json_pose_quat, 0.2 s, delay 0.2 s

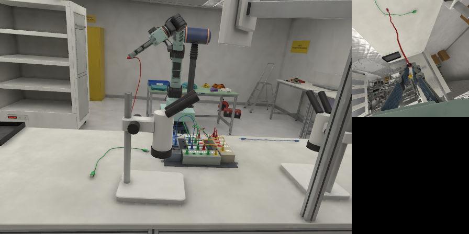R 594 -276 542, 21 -77 -60, 98 16 14, 12. Base. Camera 1756 -166 606, -95 10 -31, 8 99 8
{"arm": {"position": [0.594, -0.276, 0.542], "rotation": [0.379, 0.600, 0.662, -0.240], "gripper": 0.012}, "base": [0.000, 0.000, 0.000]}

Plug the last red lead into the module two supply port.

{"arm": {"position": [0.594, -0.278, 0.542], "rotation": [0.378, 0.601, 0.662, -0.240], "gripper": 0.000}, "base": [0.002, 0.059, -0.004]}
